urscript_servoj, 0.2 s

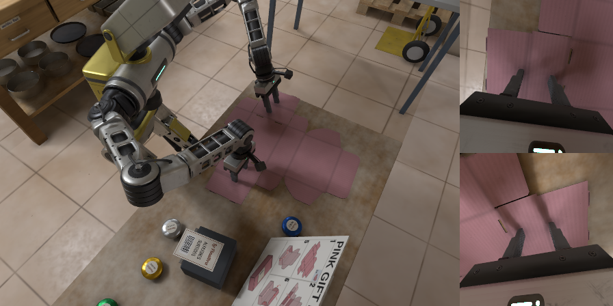R joints 107 44 -110 107 -80 79 -103, 429 -183 15, 0 0 -100, -30 -95 0, 50. L joints 118 37 -126 110 -89 54 -128, 476 141 18, 30 -10 -95, -30 -95 1, 50. Torso joints 302. Base. Camera 552 -660 846, -17 54 -82, 96 27 -2
servoj([1.8702, 0.7716, -1.9278, 1.8597, -1.4009, 1.3753, -1.7994]) # right
rq_move(140) # right
servoj([2.0681, 0.6503, -2.1985, 1.9207, -1.5587, 0.9413, -2.2260]) # left
rq_move(139) # left
set_torso([0.302])
set_base([0.000, 0.000, 0.0000])

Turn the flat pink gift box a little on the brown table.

servoj([1.8477, 0.7102, -1.9198, 1.7471, -1.3911, 1.3748, -1.8478]) # right
servoj([2.0515, 0.7012, -2.1803, 1.9411, -1.5727, 0.9695, -2.2449]) # left
set_torso([0.301])
set_base([0.000, 0.000, 0.0002])
